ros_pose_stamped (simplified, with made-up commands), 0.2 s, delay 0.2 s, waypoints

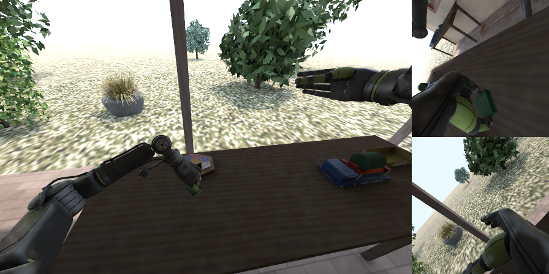R 534 -199 480, 40 90 -15, 91 -42 -8, 96, tips 15 -12 123, 21 106 124, 4 106 125, -13 107 122, -28 104 102. L 441 104 74, 23 -16 -96, 56 83 0, 30, tips 15 -15 124, 15 -75 125, 6 -45 63, -10 -43 56, -22 -42 51. Base. Camera 109 10 565, 81 10 -58, 12 -99 0
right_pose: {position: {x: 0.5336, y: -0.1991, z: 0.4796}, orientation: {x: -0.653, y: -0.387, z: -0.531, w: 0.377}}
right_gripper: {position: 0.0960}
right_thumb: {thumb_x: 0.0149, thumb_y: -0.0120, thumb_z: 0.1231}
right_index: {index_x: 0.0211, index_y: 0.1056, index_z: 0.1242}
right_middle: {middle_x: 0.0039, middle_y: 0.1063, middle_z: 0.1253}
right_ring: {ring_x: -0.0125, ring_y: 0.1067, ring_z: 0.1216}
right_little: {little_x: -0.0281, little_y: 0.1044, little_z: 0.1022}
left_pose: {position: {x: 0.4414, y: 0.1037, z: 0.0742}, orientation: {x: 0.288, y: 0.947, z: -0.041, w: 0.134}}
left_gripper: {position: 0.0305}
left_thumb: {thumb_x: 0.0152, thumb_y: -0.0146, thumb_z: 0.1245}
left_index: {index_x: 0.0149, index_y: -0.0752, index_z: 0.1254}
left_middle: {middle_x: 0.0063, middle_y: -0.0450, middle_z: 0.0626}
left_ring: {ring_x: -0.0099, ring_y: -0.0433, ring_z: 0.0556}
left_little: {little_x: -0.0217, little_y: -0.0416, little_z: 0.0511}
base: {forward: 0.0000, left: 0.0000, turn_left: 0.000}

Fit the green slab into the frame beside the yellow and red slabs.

right_pose: {position: {x: 0.5335, y: -0.1996, z: 0.4796}, orientation: {x: -0.653, y: -0.387, z: -0.531, w: 0.376}}
left_pose: {position: {x: 0.4910, y: 0.1097, z: 0.0742}, orientation: {x: 0.135, y: 0.980, z: -0.016, w: 0.143}}
left_gripper: {position: 0.0158}
left_thumb: {thumb_x: 0.0162, thumb_y: -0.0305, thumb_z: 0.1224}
left_index: {index_x: 0.0170, index_y: -0.0606, index_z: 0.1232}
left_middle: {middle_x: 0.0063, middle_y: -0.0450, middle_z: 0.0625}
left_ring: {ring_x: -0.0101, ring_y: -0.0436, ring_z: 0.0553}
left_little: {little_x: -0.0209, little_y: -0.0406, little_z: 0.0524}
base: {forward: 0.0001, left: 0.0006, turn_left: 0.000}
